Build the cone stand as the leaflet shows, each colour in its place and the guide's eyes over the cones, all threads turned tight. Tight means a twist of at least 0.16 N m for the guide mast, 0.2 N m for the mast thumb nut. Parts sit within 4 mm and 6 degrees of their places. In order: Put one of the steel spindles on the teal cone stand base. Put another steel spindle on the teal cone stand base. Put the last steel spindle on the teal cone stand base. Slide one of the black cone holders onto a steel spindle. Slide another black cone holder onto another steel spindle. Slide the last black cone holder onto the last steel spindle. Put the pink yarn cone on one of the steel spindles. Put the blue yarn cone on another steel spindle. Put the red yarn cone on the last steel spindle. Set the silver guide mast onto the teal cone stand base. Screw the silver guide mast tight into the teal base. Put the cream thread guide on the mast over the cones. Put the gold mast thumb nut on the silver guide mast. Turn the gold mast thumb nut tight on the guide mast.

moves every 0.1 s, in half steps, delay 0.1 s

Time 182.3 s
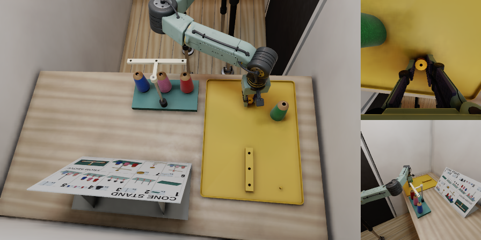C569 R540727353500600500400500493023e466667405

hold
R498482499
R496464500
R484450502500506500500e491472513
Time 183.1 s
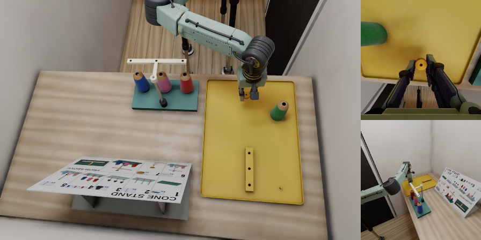C569 R534713353500600499400500502023e463659410

R431418503502524501500e473462538
R430422502502524501500e477466535
R430426502502526501500e479466536
R427426503500528500500e482462539
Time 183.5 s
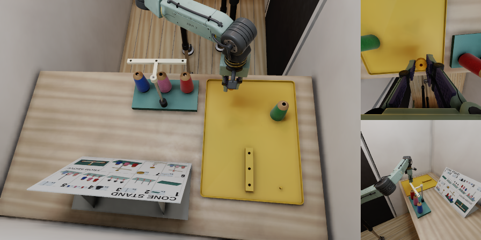C569 R517693354500600500403500522023e455649420

R426428504500528500500e485464538
R423428505502528501500e487470535
R420430503502528501500e489472531
R420440503500528500500e490476530
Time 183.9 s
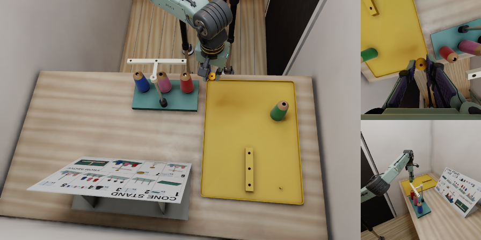C569 R502679355501600500408501540023e453644426

R415446502500532500500e490478530
R410458503502530501500e489484528
R409472505501524503500e485490526
R407486504499522502500e481498526
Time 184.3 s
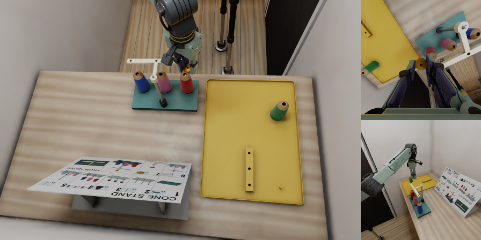C569 R484667355501600500420501560023e450639433

R407496504500522500500e479504525
R424506503500518500500e482506517
R450510501501512503500e488506511
R478508500501506503500
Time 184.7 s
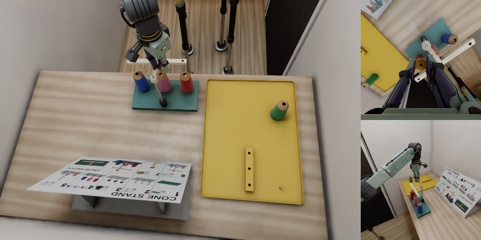C569 R463666356501600500431501572023e445640438

hold
hold
hold
R493500493
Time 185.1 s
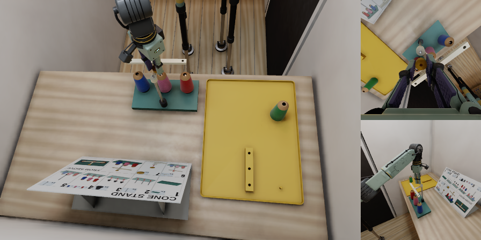C569 R462667356500600500432500573023e445640438

R485500486
R483500482
R485500483
R492504490
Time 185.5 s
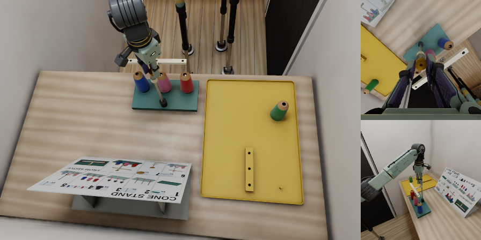C569 R459667353500600500432500573023e446641436

R498508496
R500510500
R500510500
R500512500
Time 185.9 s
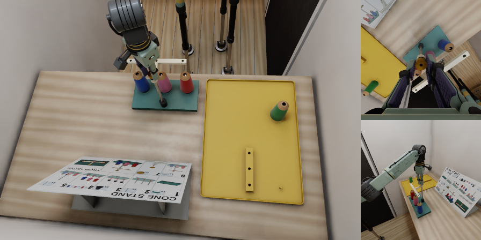C569 R458669353500600500432500573023e446642435

R500512500
R500508500
hold
R500502500
hold
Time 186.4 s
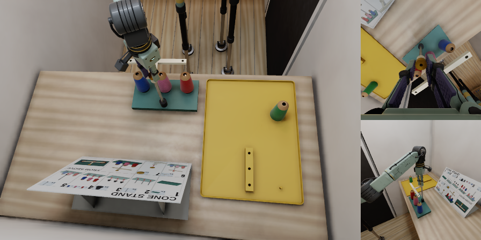C569 R458671353500600500432500573023e445643435

R500502500500506500500e502494504
R500502500500544500500e503488507
R500502500500586500500
R500502500500604500500
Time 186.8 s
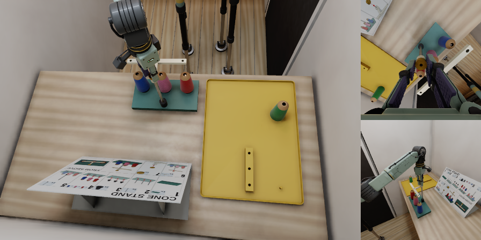C569 R458671353500600500450500587023e445642436

R499502497501610498500
R499502497501610498500
R500502500500606500500e497506501
R500502500500606500500
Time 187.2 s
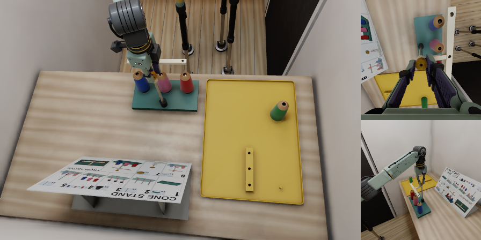C569 R458671352500600500529500596023e446640436

R498502499500608500500e498504499
R500502500500608500500
R500502500500606500500
R498502499500608500500e497506498
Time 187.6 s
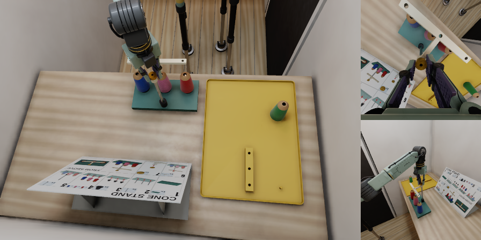C569 R458671352500600500593500536023e446641437

R498502499500610500500
R500502500500608500500
R500502500500606500500e499502502
R500502500500606500500
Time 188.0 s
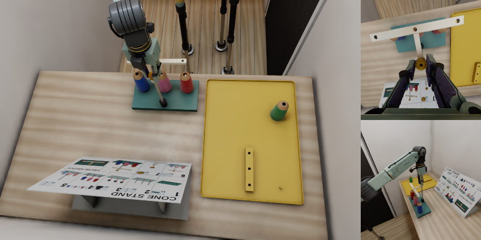C569 R458671353500600500594500466023e446641437

R500502500500608500500
R500502500500608500500e497502501
R500502500500608500500
R500502500500606500500e498504499
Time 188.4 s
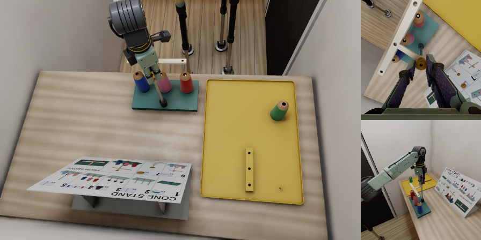C569 R458671353500600500530500405023e446641437

R500502500500606500500
R500502500500610500500
R500502500500608500500e498502499
R500502500500610500500
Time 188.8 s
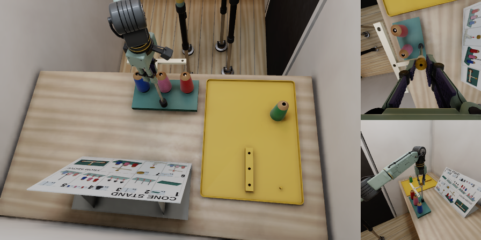C569 R458671353500600500452500412023e446641437

R500502500500600500500
R500502500500564500500
R500500500500522500500
hold
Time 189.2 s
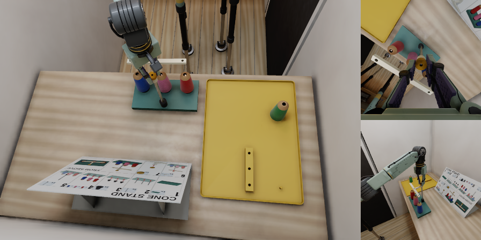C569 R458671353500600500417500445023e446640437

hold
R500502500500500500515
hold
hold
hold
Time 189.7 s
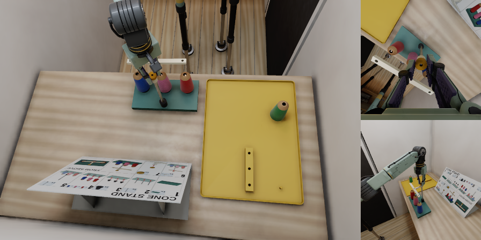C569 R458671353500600500417500445031e446640437

hold
hold
R500500500500476500500
R500500500500434500500e497508498
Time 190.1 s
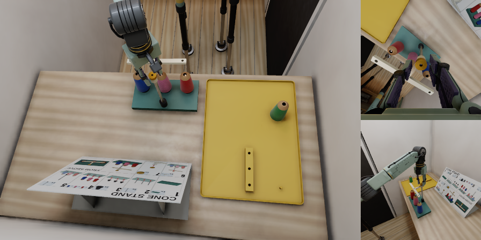C569 R458671353500600500417500445038e446640437

R500500500500406500500
R501498498500398500500
R501500498500394500500e494516494
R500500500500394500500
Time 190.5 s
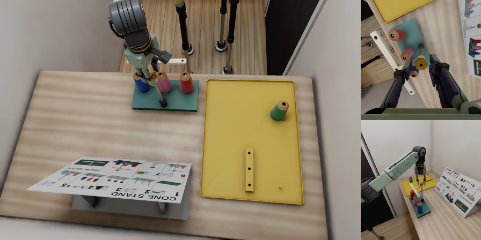C569 R458671353500600500464500407038e445643436

R499500502500396500500
R498500499500394500500e495516492
R499500497500394500500
R500498500500396500500e498514492
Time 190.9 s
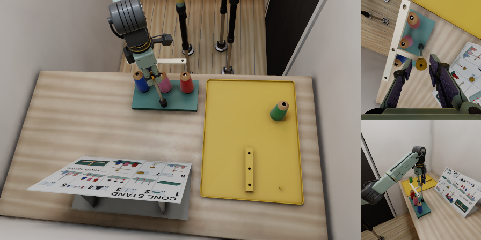C569 R458671353500600500542500409038e444647434

R500502500499396502500
R500500500499396502500e498510496
R500500500500394500500
R500498500500396500500e500504496
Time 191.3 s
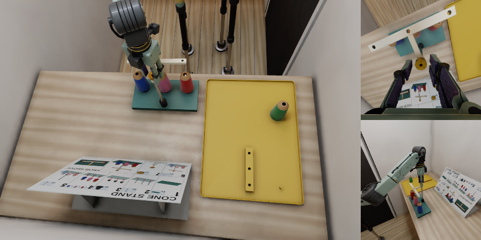C569 R458671353500600499597500475038e443651432

R501500498500396500500e503496499
R500500500499396502500e500496500
R500500500499394502500e500498500
R500500500500394500500e500498500
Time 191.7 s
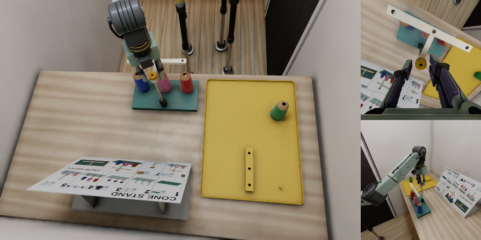C569 R458671352500600499590500543038e443650432

R500500500500396500500e501498498
R500500500500394500500e501500498
R500500500500396500500e501500498
R500500500499394502500e500498500
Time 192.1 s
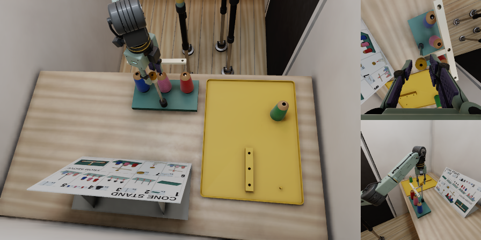C569 R458671352501600500534500594038e443650432

R500500500499398502500e500498500
R500500500500394500500e500500500
R500500500500396500500e501500498
R500500500500396500500e501500503
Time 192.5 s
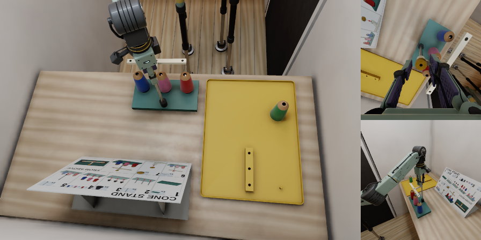C569 R458671352500600500456500590038e443650432

R500500500500420500462
R500500500500460500500
R500500500
hold
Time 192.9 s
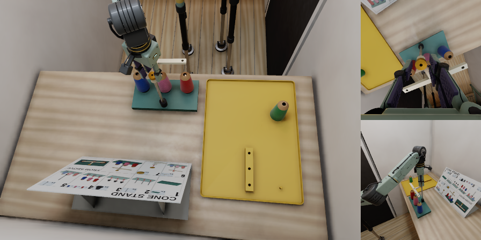C569 R458671352500600500415500552034e443650432

R500500500500500500500
hold
hold
hold
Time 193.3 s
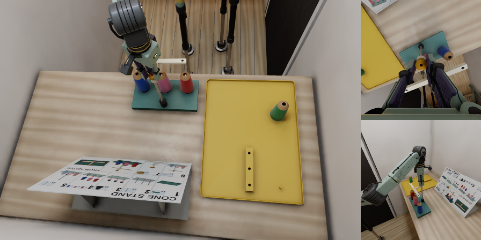C569 R458671352500600500414500552024e443650432

R500500500500524500500e501492506
R500500500500566500500
R500500500500594500500e502486508
R500500500500604500500
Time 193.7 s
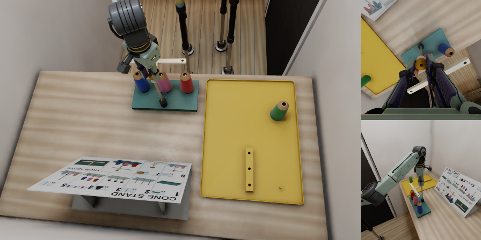C569 R458671352500600500428500569023e443649432

R500500500500606500500e503484509
R500500500500606500500
R500500500500604500500e505484508
R500500500500604500500
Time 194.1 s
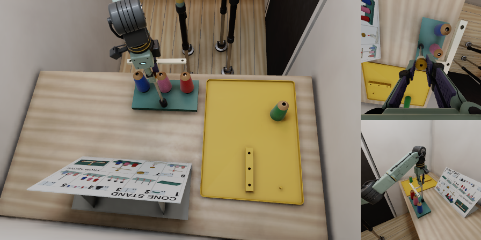C569 R458671352500600500499500600023e444646434

R500500500500604500500e505484508
R500500500500604500500
R500500500500606500500e508480510
R500500500500606500500
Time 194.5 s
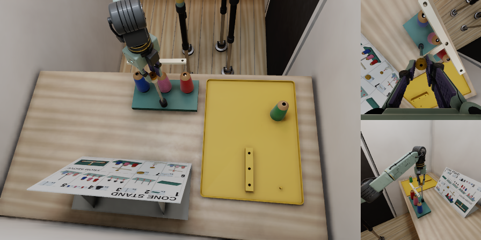C569 R458671352500600500570500571023e445643436

R501500498500606500500e502500501
R501500498498604499500
R501500498498606499500e498502499
R501500498500604500500
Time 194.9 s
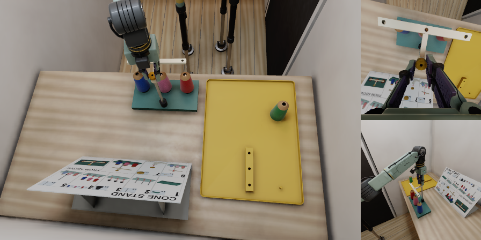C569 R458671353500600500600500499023e446641437

R501500498500604500500
R501500498498604499500e497504498
R501500498498606499500
R501500498498602499500
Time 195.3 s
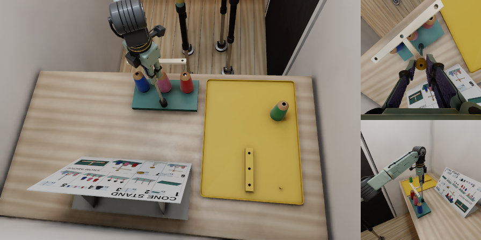C569 R458671353500600500569500428023e446641436

R499500497498604499500e500500500
R499500497498604499500
R499500497498606499500
R499500497500606500500e500502500
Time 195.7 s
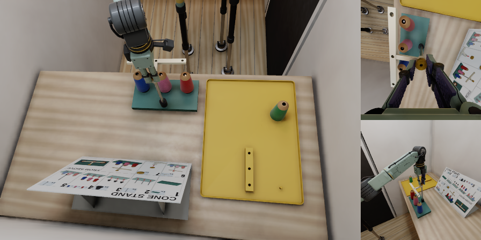C569 R458671353500600500498500400023e446641437

R498500499500602500500
R498500499500604500500
R498500499500582500500
R498500499500538500500
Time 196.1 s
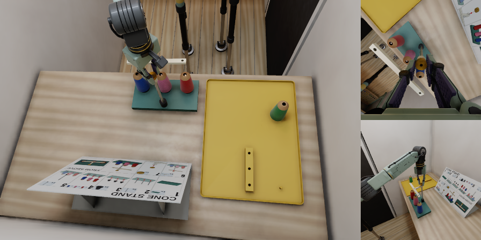C569 R458671353500600500422500437023e447640437

R498500499500510500500
hold
hold
R498500499500500500515
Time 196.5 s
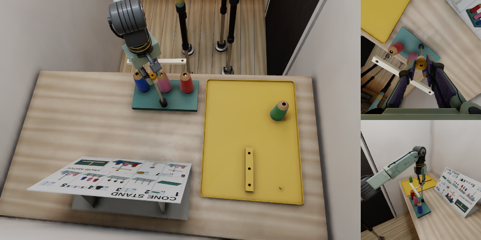C569 R458671353500600500417500445023e447639437

hold
hold
hold
hold
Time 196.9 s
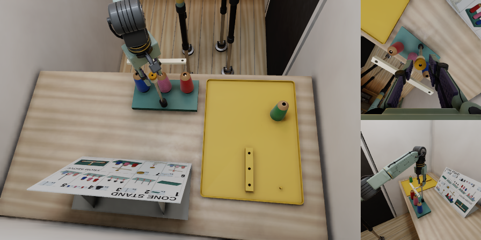C569 R458671352500600500416500445038e447639437

hold
R500500500500476500500
R500500500499434502500e497506498
R500500500499404502500
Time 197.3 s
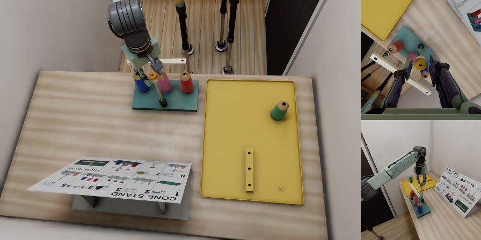C569 R458671352500600500431500427038e446640437

R502500501500396500500
R500500500500396500500e493516493
R500500500500396500500
R500500500500398500500e495514492
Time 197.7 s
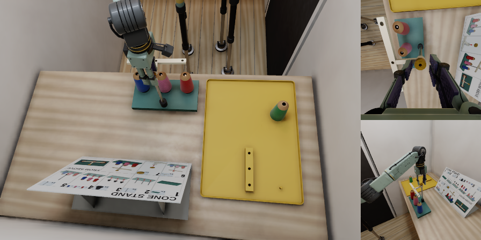C569 R458671352500600499494499400038e445643436

R500500500500396500500
R500500500500396500500
R500502500499396502500e495514492
R500500500499396502500
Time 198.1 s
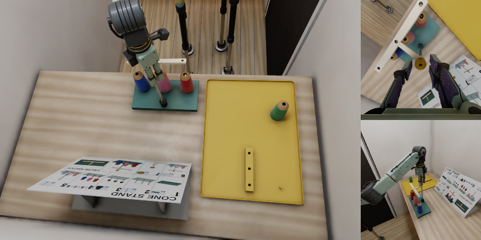C569 R458671352501600499573499432038e443648434

R500500500500394500500e499510494
R500500500502394501500
R500500500501396503500e499508497
R500500500500394500500e498504499
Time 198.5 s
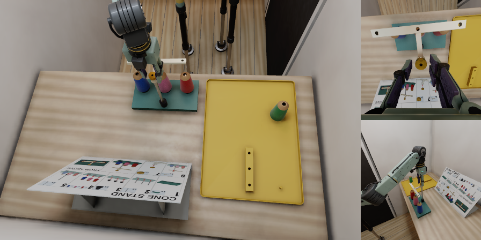C569 R458671353500600500600500494038e443650432

R500500500500394500500e500500500
R500500500500396500500e500500500
R500500500500396500500e500500500
R500500500500396500500e500500500
